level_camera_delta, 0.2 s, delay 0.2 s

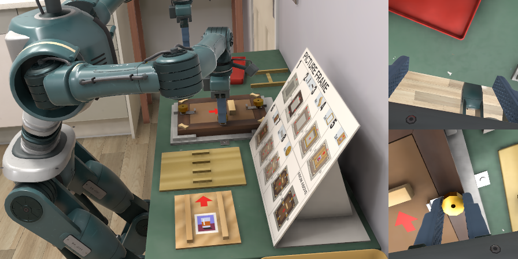R 29 602 1206, 0 100 -1, -8 -1 -100, 26. L -65 507 1576, 0 100 0, 3 0 -100, 110. Base. Camera 662, -4 47 88, 100 8 0

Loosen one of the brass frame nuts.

R500501500501407502490 L500500500 B500500500
